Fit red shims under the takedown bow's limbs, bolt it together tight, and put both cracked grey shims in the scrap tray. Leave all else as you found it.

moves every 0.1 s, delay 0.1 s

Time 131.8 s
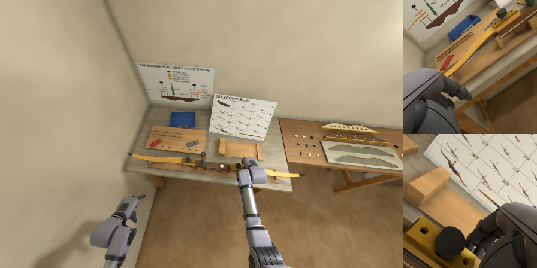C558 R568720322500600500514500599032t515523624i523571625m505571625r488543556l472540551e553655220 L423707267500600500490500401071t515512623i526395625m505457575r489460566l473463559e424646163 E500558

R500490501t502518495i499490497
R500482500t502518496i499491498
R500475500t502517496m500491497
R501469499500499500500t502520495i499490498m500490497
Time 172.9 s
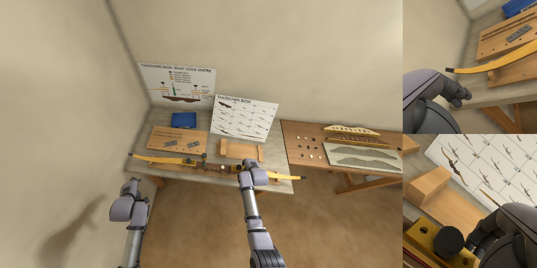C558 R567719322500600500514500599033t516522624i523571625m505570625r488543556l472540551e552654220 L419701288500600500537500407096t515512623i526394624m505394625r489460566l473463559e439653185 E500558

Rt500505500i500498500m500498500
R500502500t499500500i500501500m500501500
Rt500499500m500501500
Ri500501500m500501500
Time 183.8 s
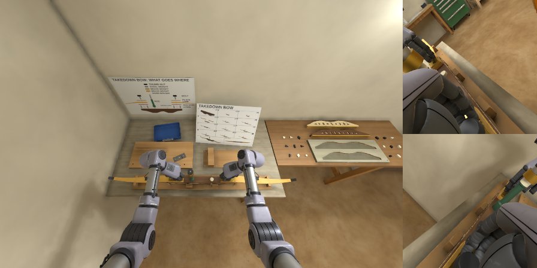C558 R540712309501600499400501501024t514527624i522567625m505565624r489540561l473537556e554650232 L462712309500600501408500540023t516472624i522433625m505434624r489460561l473463555e451641248 E500558

R499500499501556500500t500504499i500497499m500498499r500500501l500500501 L501500500500556500500t500493498i500504499m500503499r500500501l500500501
R499500499501552500500t499500500i500500499m500500499r500500502 L501499500499553500500t500501500i500501500m500501500
R499500499501534501500i500501500m500501500 L501499500499534501500i500499500m500500501
R500500500501510500500t501500500i500501500 L501499500500510501500t499500500m500499500
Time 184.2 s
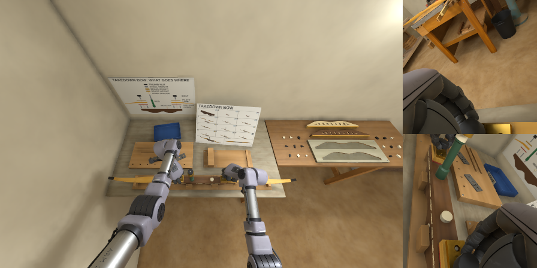C558 R540712309500600499429500570027t513525624i522567625m505566624r489540562l473537556e548653215 L462712309501600500462500592027t516474624i522432625m505433625r489460561l473463556e459628264 E500558

R500500500500480500500i500501500m500501500 L501500500500480501500i500499500
R499500500500457500500t501498500i500503500m500503500 L500501500500456500500t499502500i500498500m500497499
R500500501500445500500t501495500i501506500m500507500r500500501l500500501 L500500500500445500500t500506500i501494500m500494500r500500502l500500501
R500500500500444500500t501494500r500500503l500500502 L499500499500444500500t500507500r500500503l500500502
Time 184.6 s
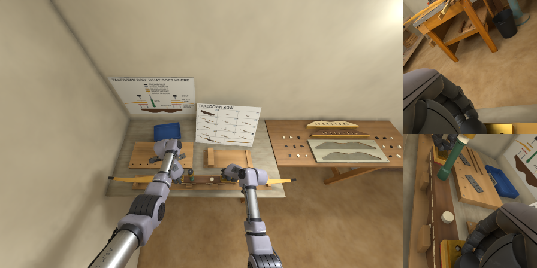C558 R540712309500600500408500540031t514523624i523570625m505569625r489540562l473537556e554651226 L462712309499600501430499572031t515476624i523430625m505431624r489460561l473463556e454638253 E500558

R501499501500443500500t501497500l500500502 L499500499500443499500t500504500i500497500m500497501r500500504l500500503
R500499501499444500500r500500502l500500502 L500500499500444499500t500501500
R499499501499442500500t500501500r500500501 L500501499500443499500
R499499500499442500500t500503500i500499500m500499500r500500501 L500500500501443499500t500498500i500501500m500502500r500500501l500500501
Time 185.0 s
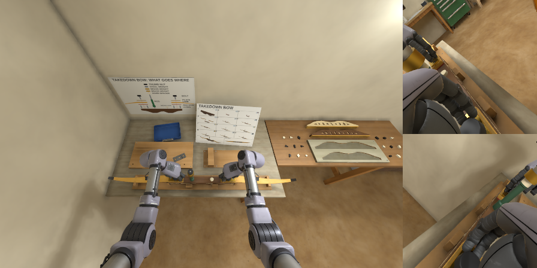C558 R540713309501600500408501460040t515519624i523574625m505574625r489540565l473537559e551641249 L462712309499600499400499498040t515481624i523426625m505426625r489460565l473463559e449649232 E500558

R500499500499443500500t500505500i500495500m500496500 L500500500501443499500t500495500i500504500m500505500
R500498500499448500500t500505500 L500500500501447500500m500505500
R500497500499466499500t500504500i500495500m500496500 L500500500501467500500t500496500i500504500m500505500
R500499500500487499500t500504500i500496500m500496500 L500500500501488500500t500497500i500504500m500504500
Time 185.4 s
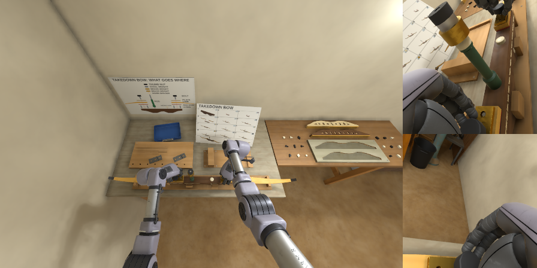C558 R540712309499600500462500407031t515524624i522569625m505570625r489540566l473537559e542628264 L463712309500600499430499429031t515476624i523429625m505431625r489460566l473463559e455653215 E500558

R499500500t500504500m500496500 Lt500497500i500504500
R499500500500504500500t501516496i499493498m500494498r500500499l500500499 L500500500501503500500t500497500i500503500m500500499
R499501500500523500500t503532487i499484494m500487494r500500497l500500498 L500500500500523500500t501485496i500507498m500508497r500500499l500500499
R500501500500544500500t503532487i499483494m500487494l500500497 L500501500500544500500t503468488i499515495m500516493r500500497l500500497
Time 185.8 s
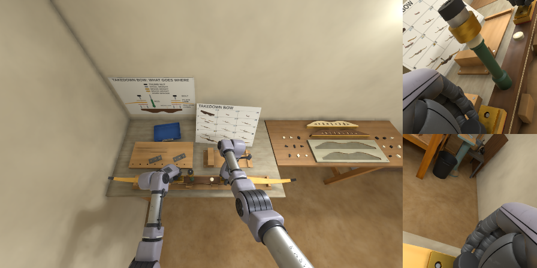C558 R540712309500600500461500408025t515527624i522568625m505566624r489540565l473537559e544630262 L462712308500600500429500429027t515475624i522432625m505433625r489460566l473463559e453653217 E500558

R499500500500553500500t503525491i499486496m500491497r500500497 L499500501500554500500t504461482i498519493m500520491
R499500499500556500500t504527490i499485496m500490496r500500497l500500498 L500500501500556500500t504463484i499517494m500518492r500500497l500500497
R499500499500556501500t504528489l500500498 L500500501500556500500t503465485r500500497l500500498
R499500499500557501500t504526491i499486496m500491497r500500497l500500498 L500500501500557500500t502469487i499516495m500517493l500500498
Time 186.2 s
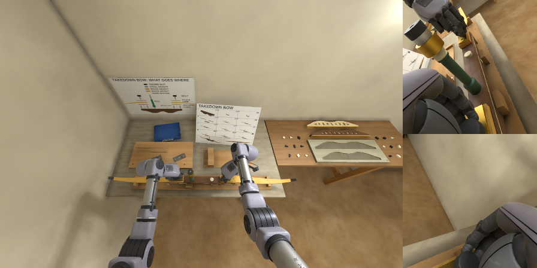C558 R540712309501600500408501461023t514528624i522567625m505566624r489540561l473537556e553644243 L462713309499600501400499499023t516472624i522434625m505435625r489460562l473463556e449647237 E500558

R499500500501557501500t503522493i499489497m500493498l500501498 L500500501499557500500t502474491i499512497m500513495r500500497l500500498
R498500500501557501500t502515495i499492498m500495498 L501500500499557500500t501483495i499508498m500509497
R498500500501557501500t501505498i500497499m500498499r500500501l500500501 L501500500499558500500t500494499i500503499m500503499r500500501l500500501
R499500500501552501500t500501500i500501500m500500499 L501499500499553500500t499500500i500500499m500500499
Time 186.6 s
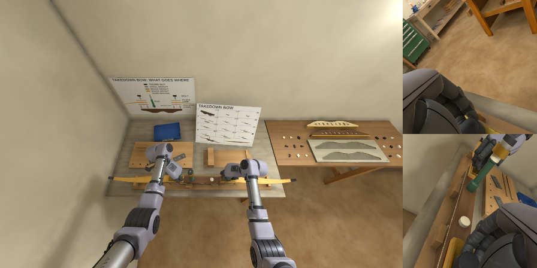C558 R540712309500600499409501541024t514527624i522567625m505566624r489540559l473538553e552652221 L462713309500600501431499573024t516473624i522433625m505434625r489460559l473463554e456634258 E500558

R499500500501534500500t501501500m500501500 L500499500499535500500t499500500m500499500
Rt501501500i500502500m500501500 Lt499500500i500499500
R499500501t501501500m500501500 Lt500500499m500499500
Rt501499499i500503500m500503500 Lt500502500i500497501m500497500
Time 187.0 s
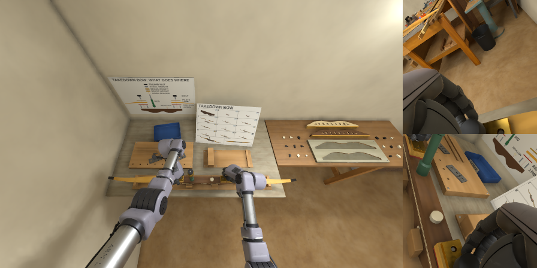C558 R540712309499600500433500574028t513524624i522569625m505567624r489540560l473538555e547653214 L462712309501600500466500594028t516475624i522432624m505433625r489460561l473463555e460627264 E500558

Rt501495500i501506501m500506501r500500502l500500501 Lt499507499i501494500m500493500r500500502l500500501
R500500500500493500500t502494500i500504500r500500504l500500503 L500500500500493500500t499507500m500494500r500500503l500500503
R500500500500473500500t502496500i500502500r500500504l500500504 L500500500501473501500t499503500i500497500m500497500r500500503l500500503
R501500501500454500500t501499500r500500503 L500501500501454501500r500500503
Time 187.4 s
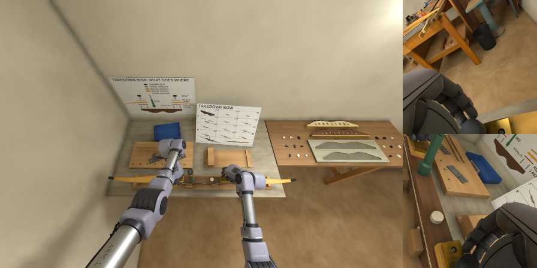C558 R540713308500600499426500568039t515519624i523574625m505572625r489540563l473537557e550653218 L462712309500600500458500591040t515481624i523426625m505426625r489460564l473463557e458631261 E500558

R501500501500445500500t500501500m500501500r500500502 L500501499500445500500l500500501
R500500500500444500500l500500501 L499500500500444499500l500500501
R500499500499444500500r500500501 L499500499500444499500
R500499500499444500500 L500500499500444499500
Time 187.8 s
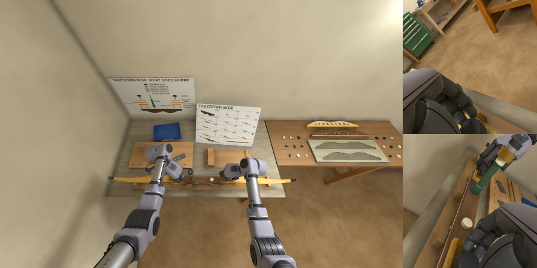C558 R540713309501600500400501495039t515519624i523574625m505574625r489540565l473538559e554647239 L462712309499600500406499534040t515481624i523426625m505426625r489460566l473463559e450645242 E500558

R500499501499444500500 L501500500501444499500
R500499500499444500500t500502500i500498500m500498500 L500501499501444499500t500498500i500501500m500502500
R499498500499443500500t500505500i500495500m500496500 L500501499501443499500t500496500i500504500m500504500
R499499499499450499500 L500500500501450499500t500496500
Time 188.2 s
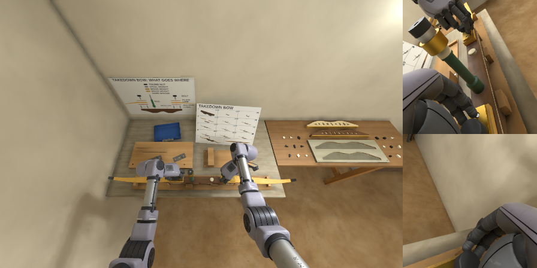C558 R540713309500600500436500424037t515521624i523572625m505573625r489540566l473538560e546633259 L462712309499600499411499454038t515480624i523426625m505427625r489460566l473463559e452652220 E500558

R500498500500470499500t500504500i500495500m500496500 L500499500501471500500t500496500i500504500m500504500
R500499500500496499500t500503500i500496500m500496500 L500500500501497500500t500497500i500504500m500504500
R500500500500526499500t500503500i500499500m500496500 L500500501501526500500t500497500i500504500m500504500
R500501501500546499500t500502500i500498500m500499500 L500500501500546500500t500497500i500503500
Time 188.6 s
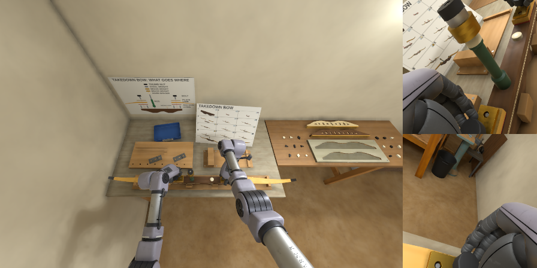C558 R540712309500600500459500409028t515525624i522568626m505567625r489540566l473538560e544631261 L462712308500600500427500431028t515475624i522432625m505432625r489460566l473463559e453653217 E500558

R501501500500555500500t502520494i499489497m500492497r500500498l500500498 L500500500500555500500t500498500i500501500m500501500
R501500500500557501500t504535486i498480494m500485493r500500497 L500500500500557500500t502480494i499509497m500509496r500500498l500500499
R501500499500556501500t505537483i498479492m500484492r500500497l500500497 L500500500500556500500t503464485i499518494m500516493r500500497l500500497
R500500499500556501500t506535486i498479493m500485494r500500497 L500500500499556500500t504461482i498519493m500518492r500500497
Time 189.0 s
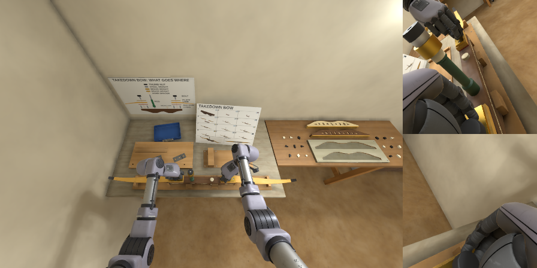C558 R540713309501600500406501465023t514528623i522567625m505565624r489540563l473538558e553645242 L462713309499600501400499504024t516473624i522433625m505434624r489460565l473463559e449647238 E500558

R499500499501556501500t506531488i498480494m500487495r500500497l500500498 L500499500499557500500t503463484i498519494r500500497l500500497
R499500499501556501500t504520494i499488497m500492497r500500499 L501499500499556500500t502476492i499513497m500512496r500500499l500500499
R499500499501557501500t501505498i500498499m500498499r500500501l500500501 L501499499499556500500t501494498i500503499m500503499r500500501l500500501
R498500500501551501500t500501500i500501500m500501500r500500502 L501499499499551500500t500501500i500499500m500499500r500500502
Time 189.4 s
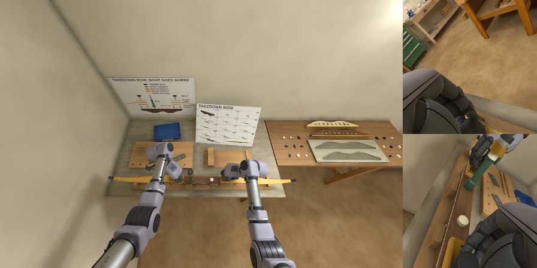C558 R540713309500600499411501545023t513527624i522567626m505564624r489540561l473538556e551653220 L462713309500600501435500576024t515472624i522433625m505434625r489460562l473463556e456633259 E500558

R498500500501528500500t500501500i500501500 L500499499500529501500
R499500500500503500500t501501500i500502500m500501500 L500499500500504501500t500499500i500499500m500499500
R499500500500474500500m500502500 L500500499500474501500t500500499i500499500m500499500
R499500500500454500500t502499499i500504500m500504499 L500501500500454500500t500502500i500496500m500496500
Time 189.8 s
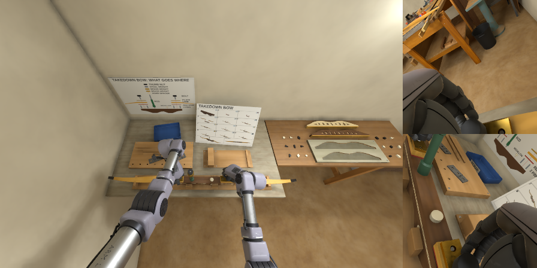C558 R540713309500600499427500568028t512525624i522569625m505566624r489540563l473538557e550653218 L462712309500600500459500591028t515475624i522432625m505433625r489460564l473463557e458631261 E500558

R499500500500445500500t502496499i500505500m500507500r500500501l500500501 L499501499500445500500t500503500i500496500
R500500501500443500500t502495500r500500502l500500502 L499500500500443500500t500503500i500498500
R500499501500442501500m500504501r500500503 L500500500500443499500i500499500m500498500r500500501l500500501
R500499500499444501500 L500500499500444499500i500499500m500498500l500500502
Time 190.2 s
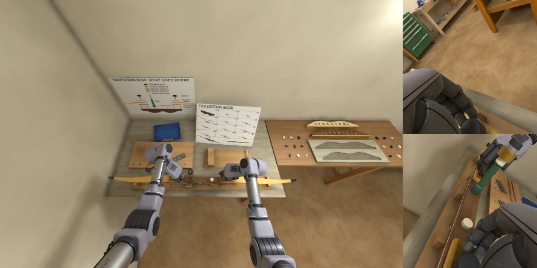C558 R540713309501600500400501495038t515520624i523574625m505573624r489540564l473538558e554647239 L462712309499600500406498534035t515478624i523428625m505429625r489460564l473463557e450645242 E500558

R500499501499443500500t500500501l500500501 L500500499500443499500t500501500m500498500r500500502
R500499501499444499500t500502501i500497500m500499501 L500500500501444499500t500499501i500502501m500502501l500500502
R499499500500444499500t500505500i500495500m500496500 L500501500501443499500t500496501i500504501m500504501l500500501
R499499499500450499500t500506500i500495500m500495500 L500500499501450499500i500505500m500505500
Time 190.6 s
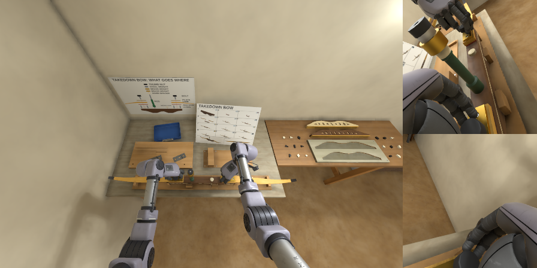C558 R540713309500600500436500423037t515520625i523572625m505573625r489540566l473538559e545633259 L462712309499600499411499454035t515479624i523428626m505429625r489460566l473463559e452653220 E500558

R500499499499471499500t500506500i499495500m500495500 L500500499501472500500t500495500i499506500m500505500
R500498501499489499500i500496500m500495500 Lt500498499i500504499m500502499
R500499501t501511497i500494498m500496498l500500499 L500500501501498500500t501488497i499508498m500506498r500500499l500500498
R499500500500506500500t503527490i499485495m500489495r500500497l500500498 L500500500501506500500t502477493i499512496m500510496r500500497
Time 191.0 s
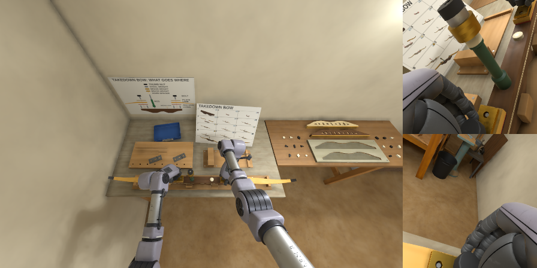C558 R540712309500600500467500406027t515525625i522569626m505567625r489540566l473538560e542628264 L462712309500600500433500426027t515475624i522433626m505433625r489460566l473463560e456653214 E500558

R500500501500527500500t504536484i498481493m500485493l500500497 L500500500500527501500t502476492i499513496m500511496l500500497
R500500500500547500500t503527490i499485495m500490496r500500497 L500500501500547501500t502479493r500500497
R500500500500556500500t503521492i499487496m500493497r500500497l500500498 L500500501500556500500t502478493r500500497l500500498
R499500500500556500500t503522492i499486496m500492497l500500498 L500500501500556499500t502476492i499513496m500511496l500500498
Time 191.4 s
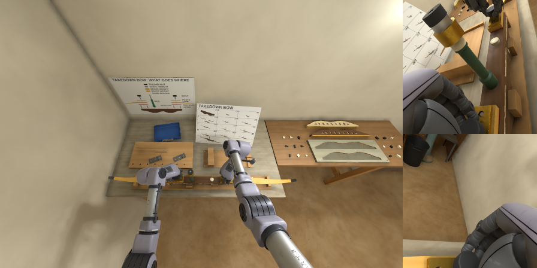C558 R540713309501600500428500430023t514528624i522568625m505566624r489540562l473538557e549638253 L462713308499600501407499463024t516473624i522434625m505434625r489460562l473463556e449651227 E500558

R499500500500556500500i499487496r500500497l500500498 L500500501499556499500t502475492r500500497l500500498
R499500500501557501500 L500500501499557500500t502476492l500500498
R499500500501557501500t503522493i499488497m500493498r500501497l500501498 L500500501499557500500t502478493i499512497m500510497r500499497l500499498
R499500500501555501500t502515496i499492498m500496499r500500499l500500499 L501500500500556500500t501485496i499508498m500506498r500500499l500500499
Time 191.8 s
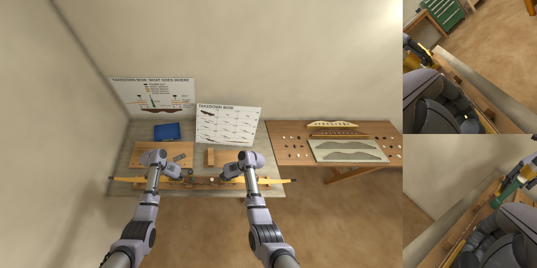C558 R540713309501600499400501507024t514527624i522567625m505565624r489540559l473538554e554650231 L462713309500600501410500544024t516473624i522434625m505434625r489460559l473463554e452640250 E500558

R499500500501555500500t501504500i500498500m500499500r500500501l500500501 L501500500500556500500t500496499i500502499m500502499r500500501l500500501
R499499500501550500500t501500500i500501500m500501500 L501499500499550501500t500501500i500500499m500500499
R499499500501529500500t501500500 L501499500499529501500i500499500m500499500
R499500500501510500500i500502500m500501500 L501499500500511501500t499500500m500499500
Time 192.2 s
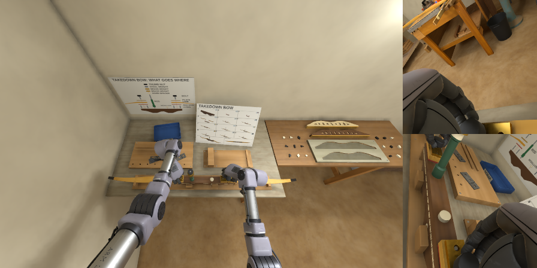C558 R540712309499600499430500572027t514525624i522568625m505566624r489540559l473538555e548653215 L462712309501600500463500593027t516475624i522432625m505433625r489460559l473462554e459627264 E500558

Rt501500500i500502500m500501500 Lt499500500i500499500m500499500
Rt501498499i500504500m500504500 Lt499503500i500497500m500496500
Rt501495499i500505500m500505500r500500503l500500502 Lt500506500i500495500m500494500r500500503l500500502
R500501500500487500500i500503500m500505500r500500504l500500503 L500500500500487500500t500505500r500501505l500500503
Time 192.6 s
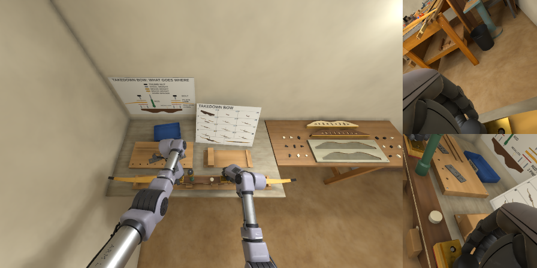C558 R540712309499600500433500574032t515522624i523571625m505569624r489540560l473538555e547653214 L462712309500600500467500594032t515477624i523430625m505430625r489460559l473462554e460627264 E500558

R500501500500466499500t500497500m500503501r500500505l500500503 L500501500500465500500t500502500r500500505l500500504
R501500501500450499500t500500501m500502501l500500502 L499501500500449500500i500499500
R500499500500444500500i500501500r500500502l500500502 L499500500500445500500r500500502l500500502
R501499500499443501500 L499500499500444499500
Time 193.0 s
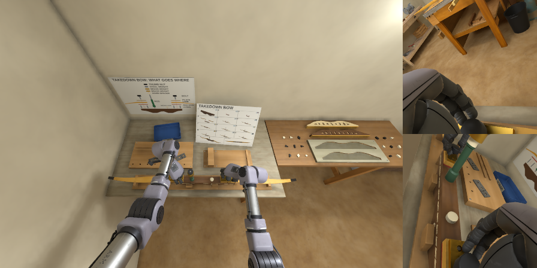C558 R540713309501600500405501530039t515519624i523573625m505573625r489540565l473538558e554651229 L462712309499600500423499564039t515480624i523427625m505426625r489460565l473462559e453639251 E500558

R501499501499444501500r500500501 L500500499500444499500
R500499501499443500500 L499501499500443499500
R499499500499442500500 L500500500501443499500
R499499500499442500500t500504500i500497500m500497500 L499500499501442499500t500497500i500503500m500503500
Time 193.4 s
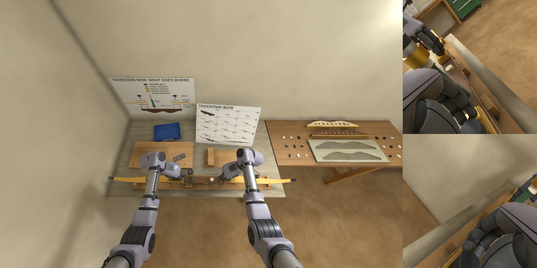C558 R540713309500600500413500450039t515520624i523574625m505574625r489540566l473538560e550639252 L462713309499600499401499488039t515480624i523426625m505426625r489460566l473462559e449650229 E500558

R500498500500444500500t500505500i500496500m500495500 L500500500501443499500t500495500i500505500m500504500
R500498500500456499500t500505500i500496500 L501500500501456500500m500504500
R500498500499477499500t500505500i500496500m500495500 L500500500501478500500t500496500i500505500m500504500
R500499501499506499500t500499500i500496500 L500500500501506500500t500496500m500504500
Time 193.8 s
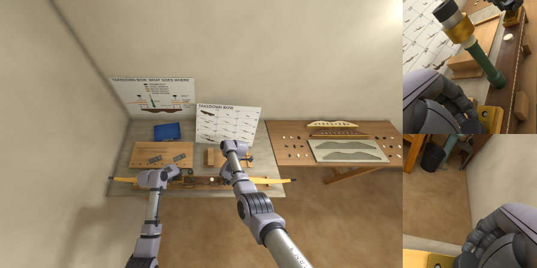C558 R540713309500600500465500406030t515524625i523570625m505569625r489540566l473538560e542628264 L462712309500600499432499427030t515476624i522431625m505431625r489460566l473462559e456653214 E500558

R500500500500533499500t500501500i500501500m500500499 L500500500500533500500t500501500i500501500m500499500
R500501500500550500500t501517495i499493498m500494497r500500498l500500499 L500500500500551501500t501484496i499508498m500506498r500500499l500500499
R501500500500555500500t503532488i499486495m500487494r500500497l500500497 L500500501500556500500t503467487i499516495m500514494r500500497l500500497
R501500499500557501500t505540481i498480493m500482492r500500497 L500500501500557499500t504460481i498521492m500519492
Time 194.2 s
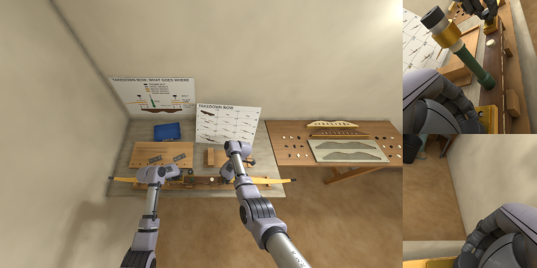C558 R540713309501600500424501435024t514527624i522568625m505565624r489540565l473538559e550639252 L462713308499600500405499469025t516473624i522433625m505433624r489460565l473462559e449650229 E500558

R500500499501557501500t506537483r500500497l500500498 L500499501500557499500t503463483i498519493m500516493r500500497l500500498
R499500499500558501500m500484494r500500497l500500498 L501499501500558500500t503464484i498520493m500517493r500500497l500500498
R499500499500558501500t507534485i499482494m500485494r500500497l500500498 L501499501499558500500t502468487i499518494m500515494l500500498
R498500500501557501500t503518495i499491498m500493498r500500499l500500499 L501499501499557500500t501483495i499509498m500508498r500500499l500500499
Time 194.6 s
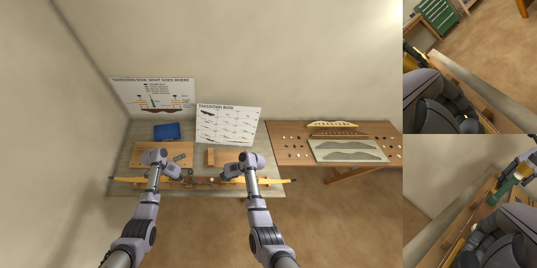C558 R540713309501600499401501512022t513528624i522567624m505564624r489540561l473538556e554650229 L462713309500600501413499548023t516472624i522434625m505434624r489460561l473462555e452639251 E500558

R498500500501557500500t500501500i500501500m500500499r500500502l500500501 L501499500499557500500t501500500i500501500m500501500r500500502l500500501
R498499500501543501500t500500499m500501500 L501499500500544500500t500501500i500499500m500500499
R498499500501521501500t500501499m500501500 L501499500500523500500m500499500
R499500500501494500500t501501499i500501500m500501500 L501499500500494501500i500499500m500499500
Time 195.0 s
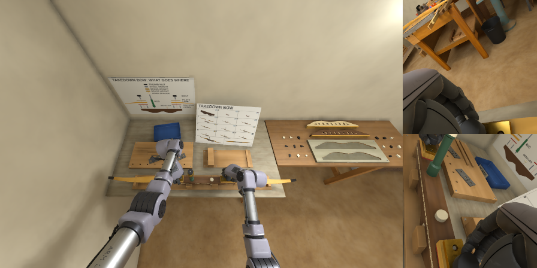C558 R540713309499600499431500572027t512525624i522568625m505566624r489540562l473538556e548653215 L462713309501600501464500593027t517475624i522432625m505433624r489460562l473462556e460628264 E500558

R499501500500467500500i500502500m500501500 L500500500500466501500t499500499i500499500m500498500
R499500500500449500500t502497500i501505500m500505500 L500501499500449500500t500504500i500495500m500495500
R500499501500443500500t502494501i501506501m500507501r500500502l500500502 L499500500500444499500t500506500i501494500m500494501r500500502l500500502
R500500501500444500500t502494501i500504501m500506501r500500503 L499500500500445499500i500496500m500496501l500500503
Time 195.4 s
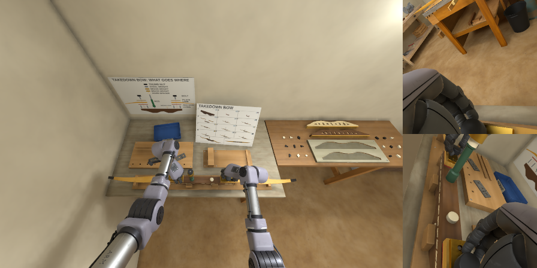C558 R540713309500600500405500530033t513523624i523572625m505569624r489540562l473538556e554650229 L462713309499600501423499564033t516477624i523429625m505429625r489460563l473462556e453640251 E500558

R500500501500444500500t501497500l500500502 L499500499500444499500t499502500r500500503
R500499500499443500500t501500500i500499500 L500500499500443499500
R500499500499444500500r500500501l500500501 L501500499500444499500l500500501
R500499501499443500500t500505500i500496500m500497500 L500501500500443499500t500496500i500504500m500504500
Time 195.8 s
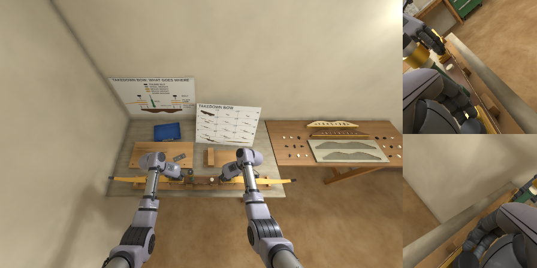C558 R540713309500600500413500450040t515519624i523574625m505574625r489540565l473538559e550639252 L462712309499600500401499487039t515480624i523426625m505427625r489460566l473462559e449650229 E500558

R500499500499444499500t500505500i500495500m500496500 L500501500501444500500t500495500i500505500m500505500
R499498499499456499500t500505500i500495500m500496500 L500500500501456500500i500505500m500505500
R500498499499476499500t500504500i499495500m500496500 L500499499502477500500t500497500i500505500m500505500
R500499500t500504500m500496500 Lt500497500m500503500
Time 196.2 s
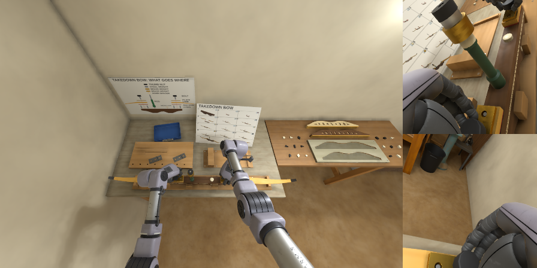C558 R540713308500600500465500406030t515524624i522569625m505569625r489540566l473538559e542628264 L462712309500600499432499427029t515476624i522431625m505432625r489460566l473462560e456653214 E500558

Rt500500499i500499500m500501500 Li500501500m500501500
R500500501500513500500t501513497i499492498m500495498r500500499l500500499 L500501500500513500500t500494499i500505499m500504498
R500500501501535500500t502525492i499487496m500490496r500500497l500500497 L500501500499534500500t502478493i499513496m500512495r500499498l500500498
R500500500501551500500t504532488i499482494m500486495 L500501501499550500500t504465486i498520493m500519492r500500497
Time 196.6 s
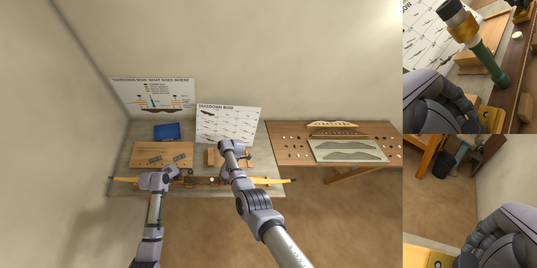C558 R540713309501600500454500411025t515527624i522568626m505567624r489540565l473538559e545632260 L462713308500600500424500435026t515474624i522433626m505433625r489460566l473462559e452653219 E500558

R500500500500554500500t504532486i498480493m500486494r500500497l500500498 L500500500500555500500t503467487m500517493r500500497l500500497
R500500500500556501500t505535485i498478493m500485494r500500497l500500498 L500500500500558499500t503468488r500500497
R499500500500557501500t505533486i498479493l500500498 L500500501500557499500t503471489i499516495m500514494r500500497l500500498
R499500499500557501500t505529489i499482494m500488495r500500497l500500498 L500500501499557500500t502476492i499513497m500512496r500500497l500500498
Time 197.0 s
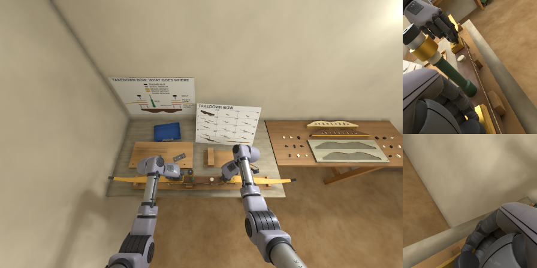C558 R540713309501600499404501471023t514528624i522567625m505565624r489540561l473538555e553646241 L462713308500600501401499510023t515473624i522434625m505435625r489460562l473462556e449646240 E500558

R499501499501556501500t504523492i499486496m500492497l500501498 L500500501499556500500t501481494i499510497m500509497r500500497l500500498
R499501500501557501500t502512497i499493498m500496499r500500499l500500499 L500500500499558500500t500490498i500506499m500505499r500500499l500500499
R499500500501556500500t499500500i500499500m500499500r500500502l500500501 L500500500500557500500t499500500i500501500m500501500r500500502l500500501
R499500500501544500500i500501500m500501500r500500502 L500500500500544500500t500501500i500500499m500500499
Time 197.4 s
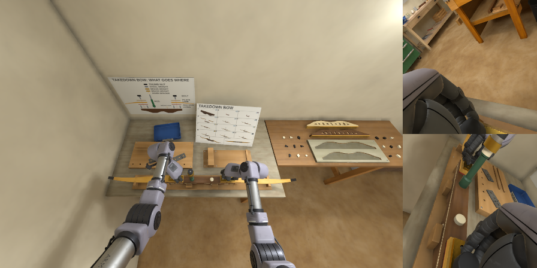C558 R540713309500600499413501550024t514527624i522567626m505565624r489540559l473538553e551653219 L462713309500600500439500579025t516474624i522433626m505434625r489460559l473462554e457632260 E500558

R499500500501523500500t500501500 L500499500500524501500i500500499m500500499
Rt501501500i500501500m500501500 Lt500500499i500499500m500499500
Ri500502500m500501500 Lt499500500i500499500m500499500
Rt502497499i500505500m500505500 L500500500t499504500i500496500m500495500l500500501
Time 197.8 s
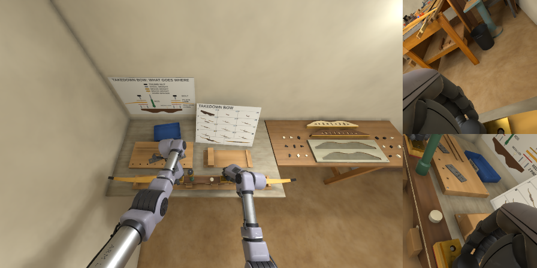C558 R540712309500600499432500574028t512524624i522568626m505566624r489540561l473538555e547653215 L462713309500600501466499594028t516476624i522432625m505433625r489460561l473462556e460628264 E500558

Rt503494499i501506500m500507500r500500502l500499502 Lt499506500i501494500m500492500r500500502l500500502
Rt503494500i500504500r500500504l500499504 Lt500504500i500496500m500494500r500500503l500500503
R499501499t501497501m500503501 Li500498500m500498500r500500504
Rt500500501r500500503 Ll500500502
